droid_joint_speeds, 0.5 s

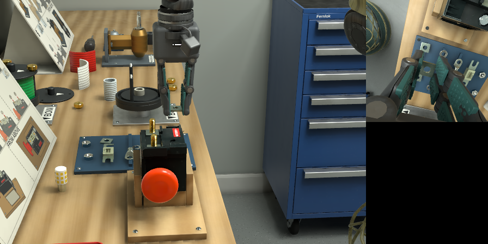R joints 158 -11 2 110 14 -49 -69, 677 -128 129, 0 0 -100, 91 -41 0, 22. Torso joints 523. Camera 1192 809 525, -46 -81 -38, -87 49 0

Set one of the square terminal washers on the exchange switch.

[-0.14, 0.02, 0.24, -0.51, -0.22, -0.32, 0.40, 1.00, -0.001]
